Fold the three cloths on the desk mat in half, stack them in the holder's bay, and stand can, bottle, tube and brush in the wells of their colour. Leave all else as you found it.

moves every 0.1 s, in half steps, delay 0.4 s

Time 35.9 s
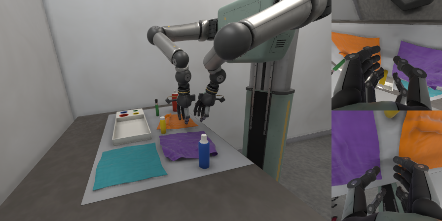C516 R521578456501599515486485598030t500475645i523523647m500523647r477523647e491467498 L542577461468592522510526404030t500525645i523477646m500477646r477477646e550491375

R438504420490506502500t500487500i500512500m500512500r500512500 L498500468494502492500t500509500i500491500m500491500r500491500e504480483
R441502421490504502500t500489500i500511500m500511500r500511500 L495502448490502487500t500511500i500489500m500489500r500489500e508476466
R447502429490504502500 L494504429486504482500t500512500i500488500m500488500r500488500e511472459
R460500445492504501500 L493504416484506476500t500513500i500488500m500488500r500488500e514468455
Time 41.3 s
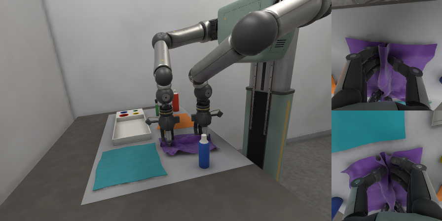C516 R497594423499600506489494599006t500490640i523517645m500514645r477515645e499479478 L538594427499600506511506401006t500510641i523482646m500486645r477486644e557489360

R502496499t500504499i500496499m500495499 L503498497i500507499
Ri500497500 Lt500497500m500503500r500503500
R501494502t500504499i500497500r500497500 L503496501t500496499i500504500m500504499r500503499
Rm500494499 Lt500495499m500505499
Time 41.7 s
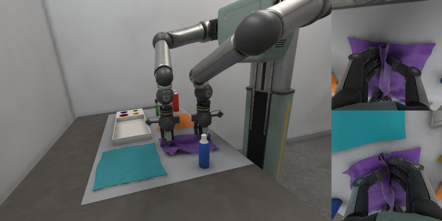C516 R497594423499600509489491599001t500493641i523512644m500512645r477512645e500479476 L538594427499600509511509401001t500507640i523486645m500489644r477490645e559489358

Rt500505498i500497499m500494498r500497499 Li500503499r500503499
Rm500493498r500497499 L500498500t500495498i500503499m500506498
R503496501t500506498 L500494500r500503500
R503492501i500498500 L501492502t500494498m500507498
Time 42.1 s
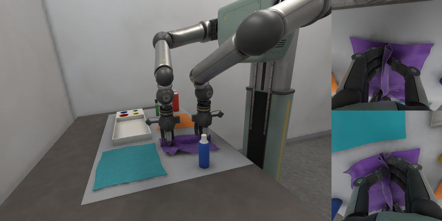C516 R497593423499600509489491599001t500494641i523509645m500512646r477509645e500478476 L538593426499600508511509401000t500506641i523492645m500489645r477492644e559489358

R501484502497500499500 L503486501498500501500
R501478502496500500500r500498500 L503478501496500500500m500508498
R501468502491500499500i500498500m500492498 L501468502493500499500t500494497i500502500r500503499e481474517
R502460504491500499500t500506498e485472530 L502460504491500499500t500493497
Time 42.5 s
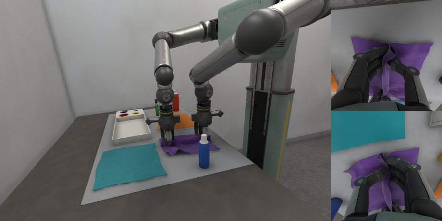C516 R497592423499600509489491599000t500495641i523507644m500512646r477507644e500478476 L538592426499600508511509401000t500506642i523494644m500488646r477494644e559488358

R502460504491500499500m500491497e487472525 L502462504489500500500m500509497
R501468502493500499500t500507497r500498499 L501468502491500499500
R501482502i500498500 L500482500i500501500
hold
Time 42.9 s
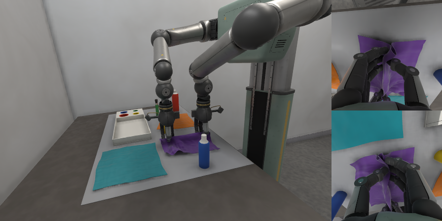C516 R497586423499600503489497599000t500495642i523505644m500512647r477506644e497473482 L538586426499600504511504401000t500506642i523496644m500488646r477495644e555483360

Rr500498500 Li500501500
Rt500507497m500490497
Rr500498500 Lm500510497
Ri500499499
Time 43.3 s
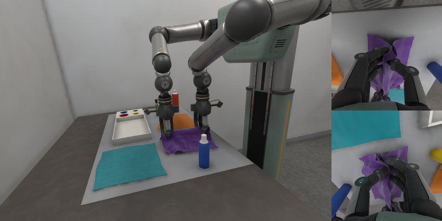C516 R497582423500600500489500599000t500495642i523504644m500512647r477505644e495470485 L538582427499600500511500401000t500506642i523496644m500488646r477496644e553480362

R501496502t500508496r500497499 L503496501r500502500
R500484500 L503484501i500501500e494478502
R500466500i500499500 L503466501t500492496e489452505
R503440501 L503440501r500503499e492442501
R503418501 L503418501e495426498
R501410502m500489496 L502410499
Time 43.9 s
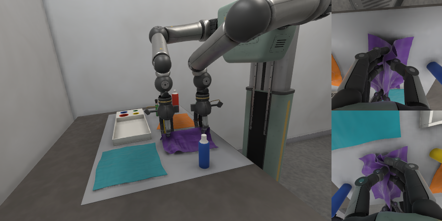C516 R497581423500600500489500599000t500495642i523503644m500512647r477504645e495469485 L538581426500600500511500401000t500506643i523497644m500488647r477496645e553479362

R501412502 L502414499499500498500e503422501
R500430500 L500432500e502424506
R501454502 L501454502e502440510
R503476501500500500500 L503476501e503466503
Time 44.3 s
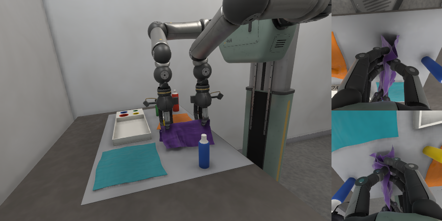C516 R497567423500600500489500599000t500495642i523503644m500512647r477504645e494460488 L538567427499600500511500401000t500506643i523497644m500488647r477497645e552464362

Le502488499
Lm500510497
hold
hold
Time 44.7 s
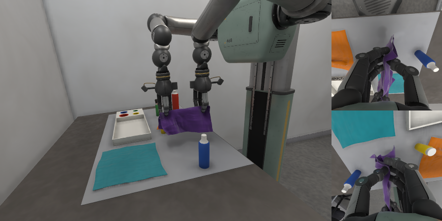C516 R497554423500600500489500599000t500495642i523503644m500512647r477504645e494453490 L538554427500600500511500401000t500506643i523498644m500488647r477497645e552450363

Lt500491496i500501500
B505498497
B515495491
Lm500511496 B525492485
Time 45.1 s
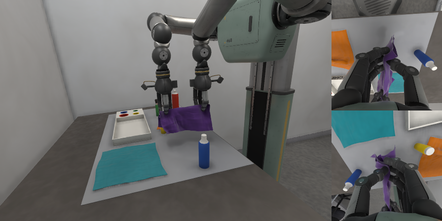C516 R497554423500600500489500599000t500495642i523503644m500512647r477504645e494453490 L538554426500600500511500401000t500506643i523498644m500489647r477497645e552450363

B534489480
Lr500503499 B541486476
B546484473
B548483471
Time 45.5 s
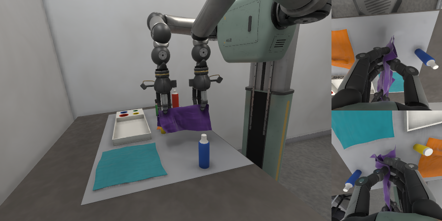C516 R493553424499600500491500600000t500495642i523503644m500512647r477504645e489453492 L534554427499600500509500400000t500506643i523498644m500488647r477497645e544450364

B547483471
B546484472
B541486475
B534488479
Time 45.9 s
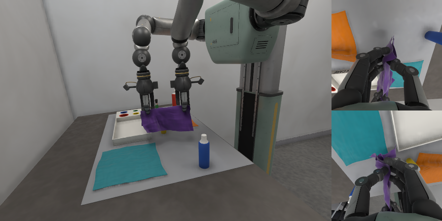C516 R469554432500600500499500600000t500495642i523503644m500512647r477504645e471453501 L511554432500600500501500400000t500506643i523498644m500488647r477497645e516450369

B526491484
B517494490
hold
R506496498
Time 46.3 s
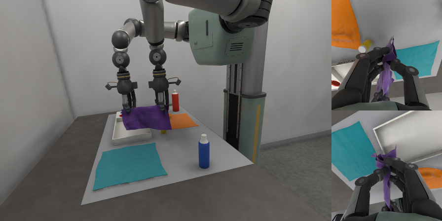C516 R447554443500600500507500600000t500495642i523503644m500512647r477504645e454453511 L488554440500600500493500400000t500506643i523498644m500488647r477497645e489450375

hold
hold
hold
hold
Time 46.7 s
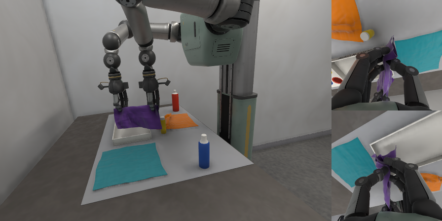C516 R440554447500600500509500600000t500495642i523503644m500512647r477504645e451453513 L481554443500600500491500400000t500506643i523498644m500488647r477497645e483450377

hold
hold
hold
R504498509500506500500 L501498502500506500500
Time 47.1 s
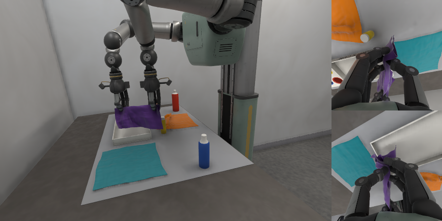C516 R440554446500600500509500600000t500495642i523503644m500512647r477504645e451453513 L482554442500600500491500400000t500506643i523498644m500488647r477497645e483450377

R503498523500512500500 L498498505500512500500
R503500538500522500500 L496500510500520500500
R506500550500528500500 L495500513500528500500
R506498556500532500500 L495498513500532500500
